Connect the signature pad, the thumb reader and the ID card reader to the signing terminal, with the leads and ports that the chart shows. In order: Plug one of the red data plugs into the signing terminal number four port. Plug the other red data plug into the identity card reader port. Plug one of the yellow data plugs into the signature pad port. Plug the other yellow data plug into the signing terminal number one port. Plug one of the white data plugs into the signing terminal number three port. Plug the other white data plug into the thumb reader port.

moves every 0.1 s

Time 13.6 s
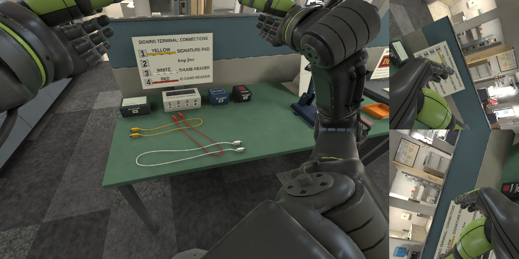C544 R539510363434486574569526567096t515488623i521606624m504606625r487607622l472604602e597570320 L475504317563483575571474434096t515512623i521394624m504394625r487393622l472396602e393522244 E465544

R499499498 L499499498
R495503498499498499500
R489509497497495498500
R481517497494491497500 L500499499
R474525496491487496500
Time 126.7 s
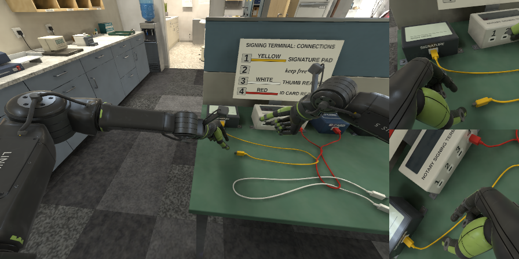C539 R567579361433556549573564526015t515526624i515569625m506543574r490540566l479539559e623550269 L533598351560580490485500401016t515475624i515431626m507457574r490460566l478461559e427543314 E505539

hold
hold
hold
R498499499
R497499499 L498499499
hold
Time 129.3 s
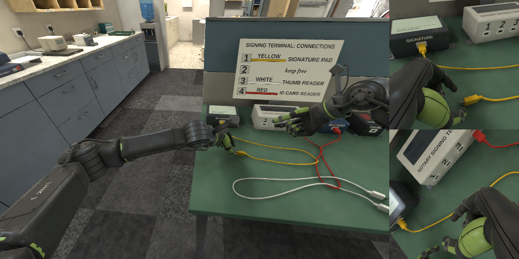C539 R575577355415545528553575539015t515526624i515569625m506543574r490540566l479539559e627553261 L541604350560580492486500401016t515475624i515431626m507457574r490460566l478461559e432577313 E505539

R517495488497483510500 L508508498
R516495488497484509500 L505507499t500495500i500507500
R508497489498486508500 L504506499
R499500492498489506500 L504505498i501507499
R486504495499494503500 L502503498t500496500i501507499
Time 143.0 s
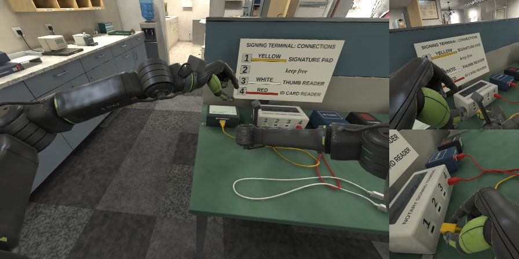C540 R580602376521554582597500475002t515535624i516559625m507545563r490543556l478542551e595551296 L531547350573568509461552424016t515474624i515431626m506456574r490460566l478461559e414548310 E505539

hold
hold
hold
R501499501496497500500
R502499502493495500500
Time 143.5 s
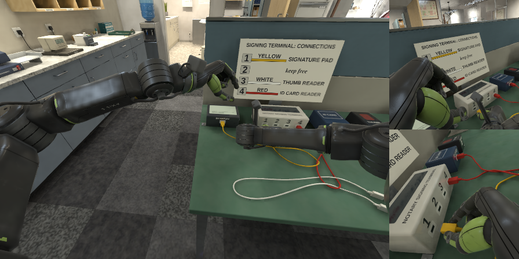C540 R580602376520556581597500476002t514535624i516560625m507545563r490543557l478542551e595550296 L531547350573568509461552424016t515474624i515431626m506456574r490460566l478461559e414548310 E505539

R503498503492494500500
R502499502492493500500
R501499501495496499500
Rt501507498m500500501l501499501
R500498499500500500500
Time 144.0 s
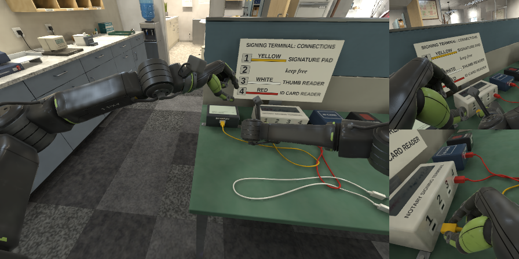C539 R581603377514564576599497484002t515535624i516560625m507545564r490543557l478542552e597548294 L531547350573568509461552424016t515474624i515431626m506456574r490460566l478461559e414548310 E505539

R500498499
hold
hold
hold
hold
R500501498507499503500
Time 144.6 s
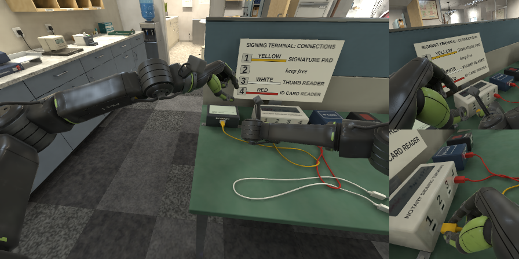C539 R581603377514564576599497484002t515535624i516560625m507545564r490543557l479541552e597548294 L531547350573568509461552424016t515474624i515431626m506456574r490460566l478461559e414548310 E505539

R500502498514499505500
R500501498510499503500
hold
R500499499501500500500
hold
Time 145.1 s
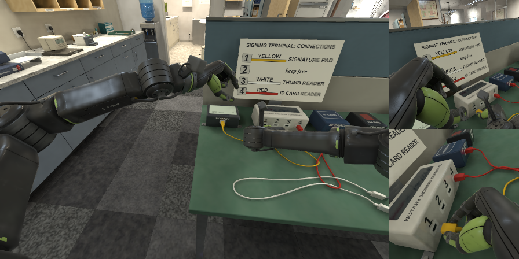C539 R581603377510554584599504486002t515535624i516560625m507545564r490543557l479541552e600550293 L531547350573568509461552424016t515474624i515431626m506456574r490460566l478461559e414548310 E505539

hold
R499498499
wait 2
R500497502497502500500t501509497i502490497
R500496504495504501500t501512496i502487496
R500497504497504501500t501513496m500500499r500500499l500500499
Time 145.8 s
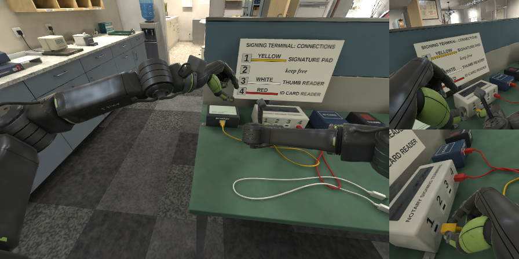C539 R581602378512557581598504483001t515536624i516559625m507545564r490543557l479541552e598550294 L531547350573568509461552424016t515474624i515431626m506456574r490460566l478461559e414548310 E505539

R500499503499503501500
R500499503500501502500i502487495
R500498503500501502500
R500498503
R499499503500501501500
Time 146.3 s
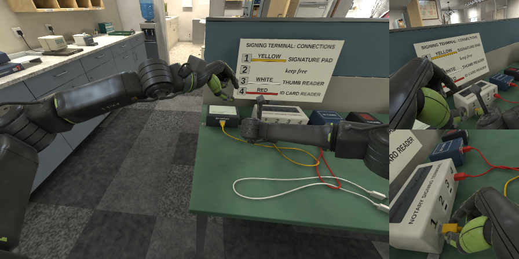C539 R581602380513558580598506479001t513536624i516559625m507545563r490542556l478541551e596550295 L531547350573568509461552424016t515474624i515431626m506456574r490460566l478461559e414548310 E505539

R500499503501501501500
Rt504513496i502487496m500500499r500501499l500501500
hold
hold
hold
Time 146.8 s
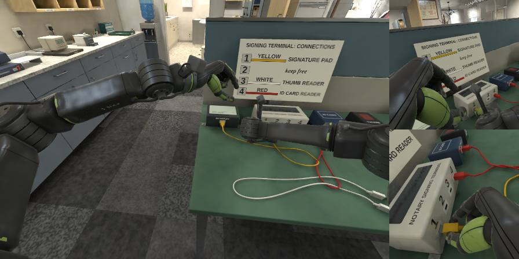C539 R581603381514558580597507478002t512536624i515561626m507545563r490543556l478542551e596551295 L531547351573568509461552424016t515474624i515431626m506456574r490460566l478461559e414548311 E505539

R499498503500502502500t507519493i504479492m500500501
R499497505501504503500t508526489i505472488
R499497506501504504500i505472487
R498497507501504504500t509525489i504471487
R499498507i504472487m500500499
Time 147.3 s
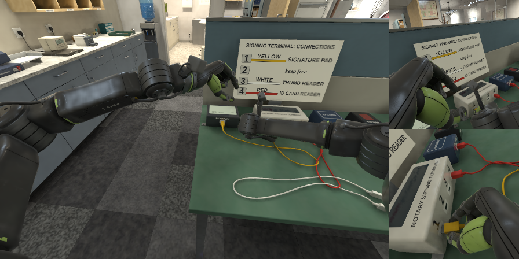C539 R581602382515559579595513472001t510537623i516561626m507545563r490543556l478542551e594551297 L531547351573568509461552424016t515474624i515431626m506456574r490460566l478461559e414548311 E505539

R500498508501501501500
R500498508t512525490
R500498507
hold
Rt514525490
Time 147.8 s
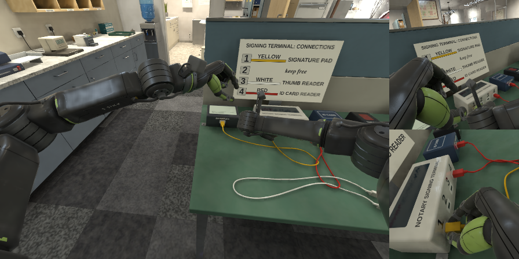C539 R581602384516559579595514471001t510537623i517561626m507545562r490543556l478542551e593552298 L531547351573568509461552424016t515474624i515431626m506456574r490460566l478461559e414548311 E505539

hold
hold
R500498500t514520492i503477491 L500480500
R500498495t506518494i502479492 L500463500
Rt504512496i499484494m500499503r500499502l501499501 L500471499
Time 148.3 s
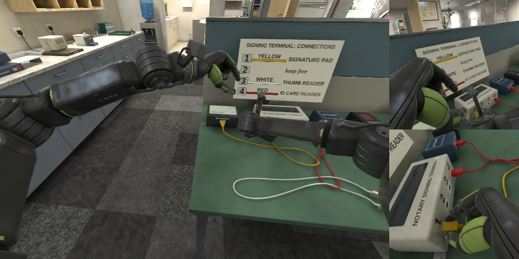C539 R581603382516559579595514471002t514536624i522560626m507545562r490543556l478542551e594551296 L531539351573568509461552424016t515474624i515431626m506456574r490460566l478461559e415543310 E505539

R500496499t501501499i494495497m499499506r500499504l501498505
Rt504493500i498504499m499499510r500497507
R499498497t504492501i498506500m500500509r500498507
R498497495t503493500i498506500m500499504r500499505l500500502 L499499498
R499494493t500495500i498505500m500500502r500500502l500500502
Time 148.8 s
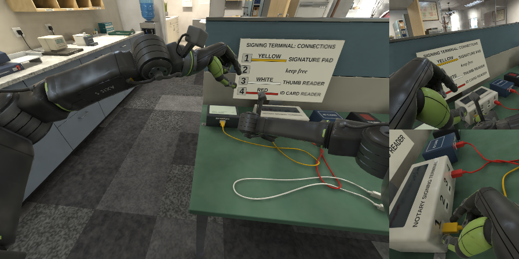C540 R580602381515558580595514472012t515527624i516566625m506543573r490540564l478540556e594551296 L531537350573568509460552424016t515474624i515431626m506456574r490460566l478461559e415542310 E505539

R499488489t500498500i500502500r500500502
R498482486i500501500l500500502
R495473482500499501500
R494468480499496503500
R492472483497492506500l501499501
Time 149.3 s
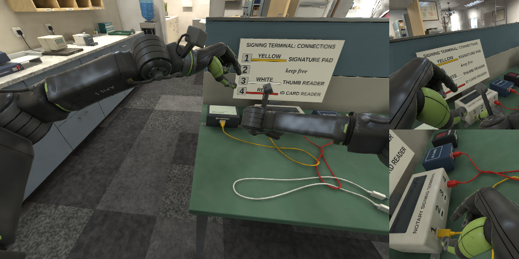C540 R578591373512559580595515474015t515525624i515568625m506543574r490540566l478540559e600544292 L531537350573568509460552424016t515474624i515431626m506456574r490460566l478461559e415542310 E505539

R491481488496488509500
R490486490496486510500
R490487491496485511500
R489486491496484511500
R489486491496485511500
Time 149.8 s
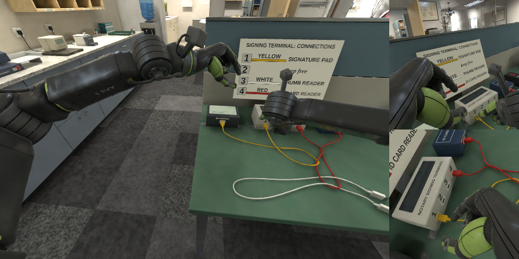C539 R571582367480564574595532498015t515525624i515568625m506543574r490540566l479539560e611540282 L531537350573568509460552424016t515474624i515431626m506456574r490460566l478461559e415542310 E505539

R489487491496485511500
R490488491496485510500
R492490493497488508500
R493493495498491506500
R496496497499495503500
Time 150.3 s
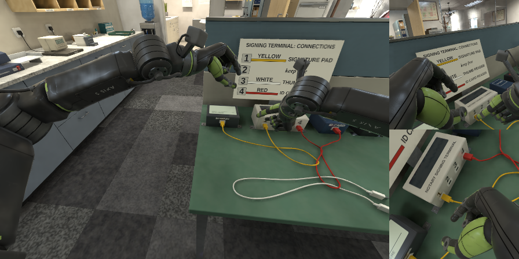C539 R565577363453562563586548517015t515525624i515568625m506543574r490540566l479539560e618541275 L531537350573568509460552424016t515474624i515431626m506456574r490460566l478461559e415542310 E505539

hold
hold
hold
B500497500
B499491500
